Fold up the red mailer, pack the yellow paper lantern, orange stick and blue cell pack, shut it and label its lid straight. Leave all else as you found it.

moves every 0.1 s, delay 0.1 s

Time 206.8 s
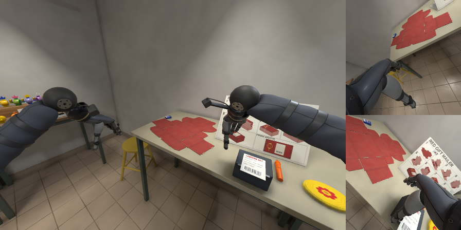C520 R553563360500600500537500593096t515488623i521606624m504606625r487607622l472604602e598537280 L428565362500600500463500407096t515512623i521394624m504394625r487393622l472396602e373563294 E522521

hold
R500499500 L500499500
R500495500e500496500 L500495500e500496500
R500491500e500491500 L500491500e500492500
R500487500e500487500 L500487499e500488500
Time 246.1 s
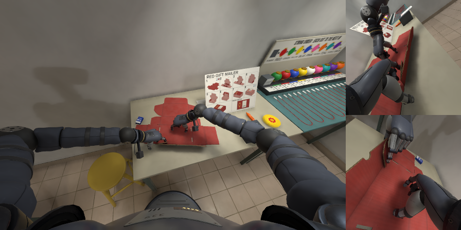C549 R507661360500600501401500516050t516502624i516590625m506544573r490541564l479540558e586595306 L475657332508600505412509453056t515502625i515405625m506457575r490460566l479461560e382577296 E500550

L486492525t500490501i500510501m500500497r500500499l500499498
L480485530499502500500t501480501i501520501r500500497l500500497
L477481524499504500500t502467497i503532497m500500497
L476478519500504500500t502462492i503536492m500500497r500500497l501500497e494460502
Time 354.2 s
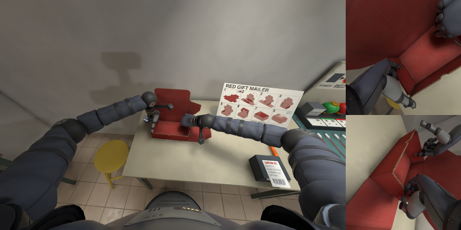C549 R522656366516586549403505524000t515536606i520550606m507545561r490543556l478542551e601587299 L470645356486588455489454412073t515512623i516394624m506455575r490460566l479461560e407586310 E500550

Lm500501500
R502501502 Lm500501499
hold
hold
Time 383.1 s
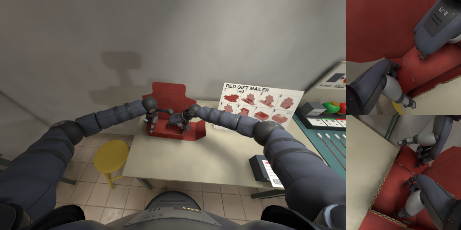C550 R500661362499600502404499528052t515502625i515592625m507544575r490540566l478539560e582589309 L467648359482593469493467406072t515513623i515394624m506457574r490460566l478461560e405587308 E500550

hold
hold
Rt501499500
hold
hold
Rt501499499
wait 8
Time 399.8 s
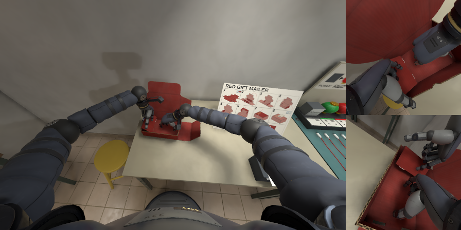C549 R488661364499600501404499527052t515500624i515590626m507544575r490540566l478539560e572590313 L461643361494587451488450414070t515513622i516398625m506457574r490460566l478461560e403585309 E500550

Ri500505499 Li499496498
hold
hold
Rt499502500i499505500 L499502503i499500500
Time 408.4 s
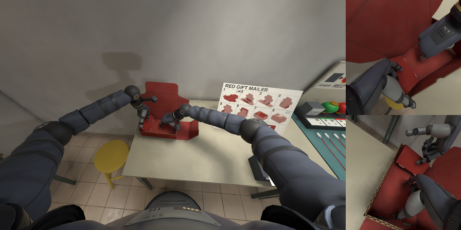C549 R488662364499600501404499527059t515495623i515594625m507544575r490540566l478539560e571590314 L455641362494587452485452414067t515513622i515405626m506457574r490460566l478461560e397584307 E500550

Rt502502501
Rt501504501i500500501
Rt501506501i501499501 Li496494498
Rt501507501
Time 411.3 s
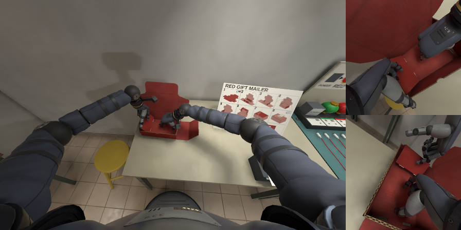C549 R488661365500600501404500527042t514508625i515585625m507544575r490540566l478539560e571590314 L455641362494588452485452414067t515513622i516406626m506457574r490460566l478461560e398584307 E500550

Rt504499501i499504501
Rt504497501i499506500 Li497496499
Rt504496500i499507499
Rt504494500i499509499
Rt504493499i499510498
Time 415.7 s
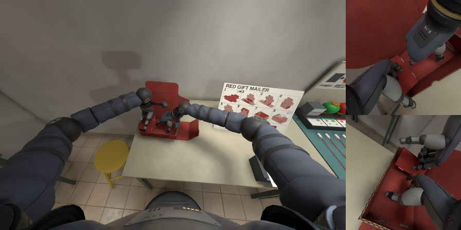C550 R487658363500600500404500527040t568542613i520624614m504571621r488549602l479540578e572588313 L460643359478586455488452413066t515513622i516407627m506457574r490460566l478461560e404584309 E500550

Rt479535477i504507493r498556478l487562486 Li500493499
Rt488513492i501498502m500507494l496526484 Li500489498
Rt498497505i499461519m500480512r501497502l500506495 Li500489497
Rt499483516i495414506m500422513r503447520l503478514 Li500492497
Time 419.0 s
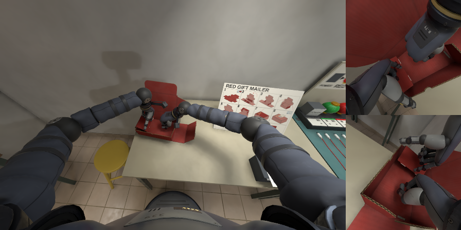C550 R487658363500600500404500527000t535565602i520542564m505541564r490537558l478538554e572588313 L460643359478586455488452413072t515512623i515395624m506457574r490460566l478461560e404584309 E500550

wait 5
Li499500500
Li500502500
Li500503501
hold
Li500499500
hold
hold
hold
Li500499500
hold
hold
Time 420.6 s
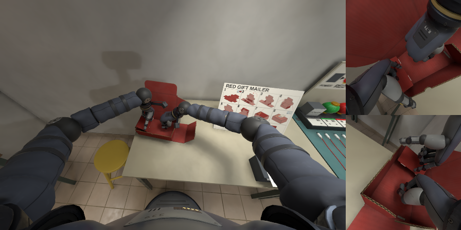C550 R487658363500600500404500527000t535565602i520542564m505541564r490537558l478538554e572588313 L460643359478586455488452413072t515512623i515394624m506457574r490460566l478461560e404584309 E500550

hold
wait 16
R499503498495502499500
R499506496490503498500
R498507494488504498500
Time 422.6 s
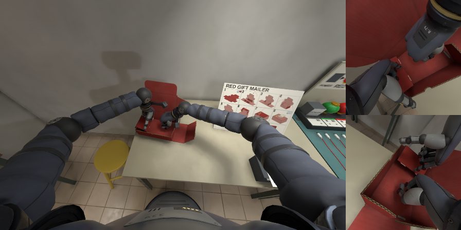C550 R487659363501600497404502529000t535565602i520542564m505541564r490537558l478538554e571589313 L460643359478586455488452413072t515512623i515394624m506457574r490460566l478461560e404584309 E500550

R498507495488504498500
R499507495488504497500
R499507495489504497500
R500512497493503498500
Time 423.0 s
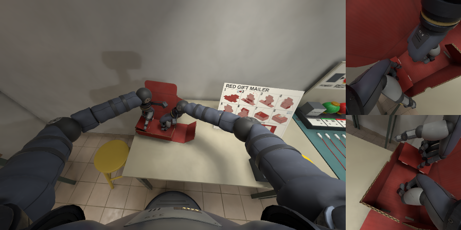C550 R486662360503598478406511533000t535565602i520542564m505541564r490537558l478538554e565590314 L460643359478586455488452413072t515512623i515394624m506457574r490460566l478461560e404584309 E500550

R500516498
R501517499
R501515500
R502512500
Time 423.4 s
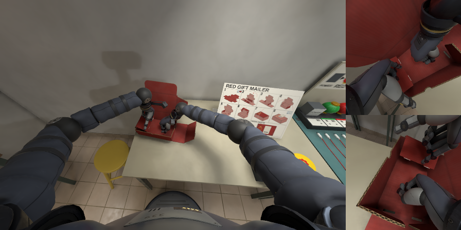C550 R486667359504596472407514535000t536566601i520542564m505541564r490537558l478538554e560593313 L460643359478586455488452413072t515512623i515394624m506457574r490460566l478461560e404584309 E500550

R501511500500500499500t497498503
R501510500t497498504m500499500
R500510500 L498502502
Rt496498505m500499500
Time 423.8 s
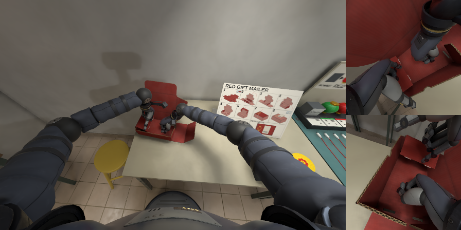C549 R486668359502596473407512534000t536567598i520542563m505541564r490537558l478538554e560594313 L460643359478587455488452413072t515512623i515394624m506457574r490460566l478461560e404584310 E500550

Rt496498506
Rt495498506m500500499
R501510500t495498506 L499501502
R505510499t495498506e501498501 L501501502
R511510498t495497507 L505501501
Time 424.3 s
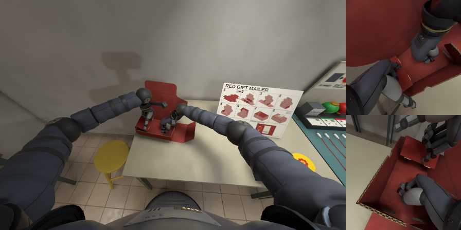C549 R486668359502596473407512534000t535566599i520542563m505540564r490537558l478538554e560594313 L459643359478587455488452413072t515512623i515394624m506457574r490460566l478461560e404584310 E500550

R515510498t495496508 L507502500
R517510498t495494509m500500501 L507502500
R515510497t495493510m500501501 L506501500
Rt495492511
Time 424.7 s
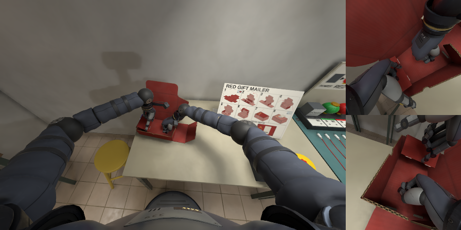C549 R490668358502596473407512535000t534569597i520542563m505540563r490537558l478538554e564593313 L462643359478587455488452413072t515512623i515394624m506457574r490460566l478461560e406584310 E500550

Rt495491511
Rt495490512
Rt495490512
Rt495489512
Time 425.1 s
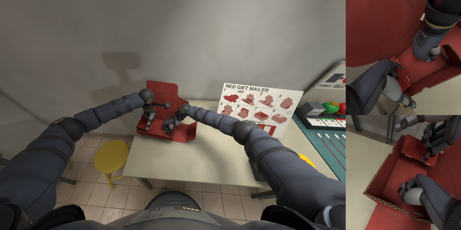C549 R491668358502596473407512535000t534568599i520542563m505541564r490537558l478538554e566593313 L463643359478587455488452413072t515512623i515394624m506457574r490460566l478461560e406584310 E500550

Rt496488513i500500501
Rt496487513i500501500 L500500503
Ri500501500
Rt496486513i500499500
Rt496485514i500499500
hold
Rt496485514
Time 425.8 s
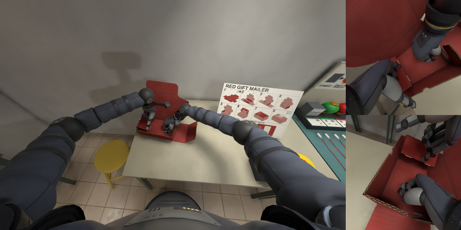C549 R491668358502596473407512535000t534567600i520543563m505541564r490537558l478538554e565593313 L463643359478587455488452413072t515512623i515394624m506457574r490460566l478461560e407584311 E500550

Rt496484514
Rt496484515
hold
hold
Rt497483515
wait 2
Rt497483514
hold
Rt497482514
hold
R506510497
R505503497t498482514
R505499496
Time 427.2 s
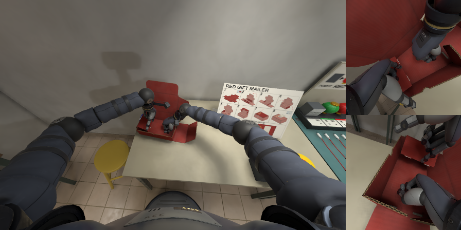C549 R491667358502596473407512535000t533564602i520542563m505541564r490537558l478538554e566593313 L463643359478587455488452413072t515512623i515394624m506457574r490460566l478461560e407584310 E500550

R508501496
R511503495t500488509
R514505495t500490507
R514505495t500492505
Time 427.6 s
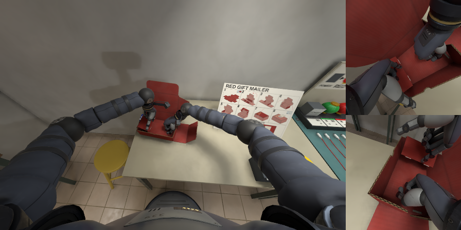C550 R493666356503596473407513535000t533557609i520542563m505541564r490537558l478538554e569592312 L463643359478587455488452413072t515512623i515394624m506457574r490460566l478461560e407584310 E500550

R514505495t500494504
R512505496t500495503 Li499500500
R508505497t500497503
Rt500498502
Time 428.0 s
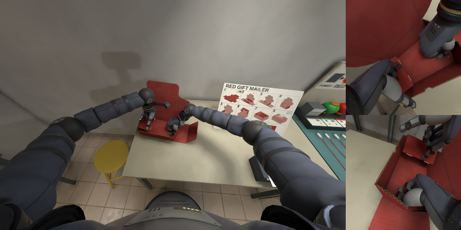C550 R498666355503596472407513535000t534557608i520542563m505541564r490537558l478538554e574592311 L463643359478587455488452413072t515512623i515395624m506457574r490460566l478461560e406584310 E500550

hold
Rt500499502
Rt500500501
Rt500501500 Li500499500
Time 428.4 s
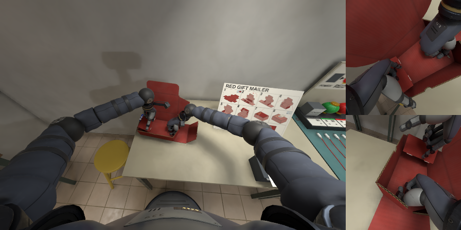C550 R498666355503596472407513535000t534558608i520542563m505541564r490537558l478538554e574592311 L463643359478587455488452413072t515512623i515395624m506457574r490460566l478461560e406584310 E500550

Rt500504498
Rt500503499
Rt500504498
Rt499505498
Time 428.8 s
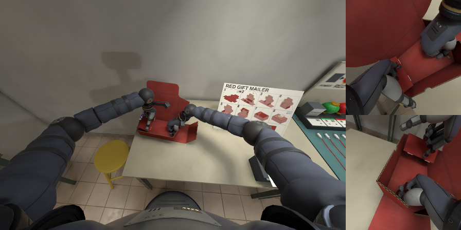C550 R498666355504596472407514535000t535561606i520542563m505541564r490537558l478538554e574592311 L463643359478586455488452413072t515512623i515395624m506457574r490460566l478461560e406584310 E500550

Rt499505497
Rt499505497
Rt499503497
Rt499503497
Rt500501498 Li501498499
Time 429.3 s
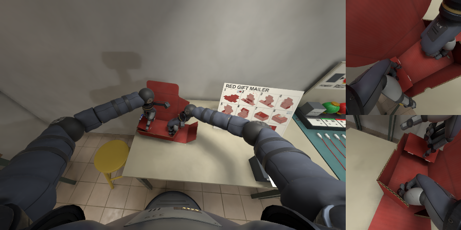C550 R498667355504596472407514535000t534566603i520543563m505541564r490537558l478538554e574592311 L463643359478586455488452413072t515512623i515395624m506457574r490460566l478461560e406584310 E500550

Rt500500499
R500498500t500499500 L499499500500503500500
R499494499 L497498501500508500500i500497499
R503494496500499500500 L501498499500507500500
R510497493500497500500 L510499495500502500500e504498503
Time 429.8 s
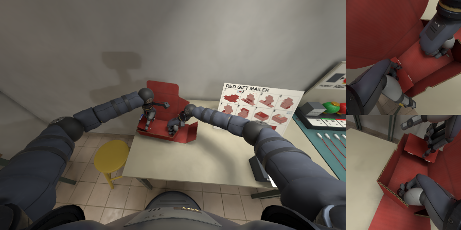C550 R498666354504596473407514535000t534565602i520543563m505541564r490537558l478538554e574591311 L462643359476586456483452414071t515512623i516397625m506457574r490460566l478461560e406584310 E500550

R518499493500496500500 L518500491500498500500i500499499e508500505
R523500494500495500500e517497496 L522500489500495500500
R525500495500495500500e517496495 L525500488500494500500
R525500495499494500500e516497494 L525500488500494500500
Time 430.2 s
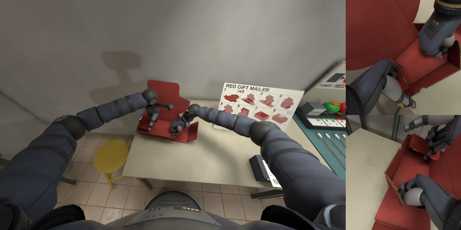C550 R505665352506596473405514529000t534565602i520543563m505541564r490537558l478538554e581590309 L469642356476587456484452414071t515512623i516397625m506457574r490460566l478461560e409584311 E500550

R524500495499494500500e514499494 L524500488500495500500
R523500495500495500500e514499494 L522500489500495500500
R521501496500496500500e513498494 L520500491500495500500
R516500497500497501500 L516500492500496500500
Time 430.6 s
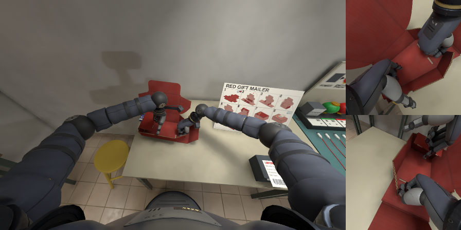C550 R516665349508596474403514521000t534565602i520543563m505541564r490537558l478538554e588589307 L479642350480587454492452413070t515512623i516399625m506457574r490460566l478461560e415586313 E500550

R509500498500498500500 L510500495
R504500499
hold
hold
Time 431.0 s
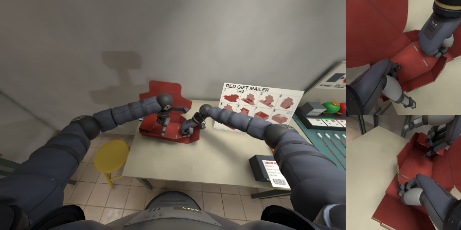C550 R521665349509596474403514518000t534565602i520543563m505541564r490537558l478538554e590589305 L484642348482587453495452413070t515513623i516399625m506457574r490460566l478461560e419587314 E500550

hold
hold
hold
L500499499
R500500499
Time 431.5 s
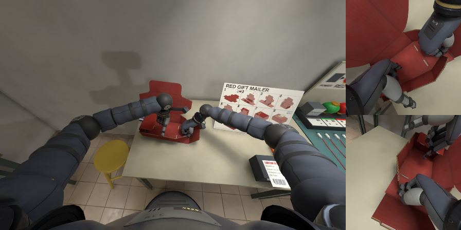C550 R521665349509596474403514518000t534565602i520543563m505541564r490537558l478538554e591589305 L484642348482587453495452413070t515513623i516399625m506457574r490460566l478461560e419587314 E500550

L500499499
hold
hold
hold
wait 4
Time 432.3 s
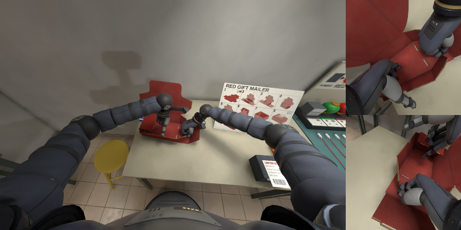C550 R521665348509596474403514518000t534565602i520543563m505541564r490537558l478538554e591589305 L484642348482587453495452413070t515513623i516399625m506457574r490460566l478461560e418587314 E500550

hold
hold
hold
hold
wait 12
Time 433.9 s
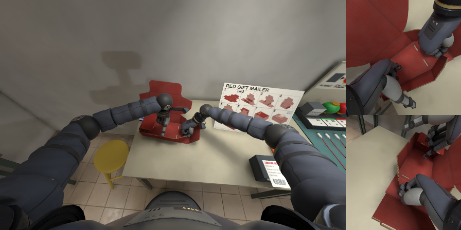C550 R521665348509596474403514518000t534565602i520543563m505541564r490537558l478538554e591589305 L484642348482587453495452413070t515513623i516398625m506457574r490460566l478461560e418587314 E500550

hold
hold
hold
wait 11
R500484500500503500500 L494484499503505498500t499493502i499503501
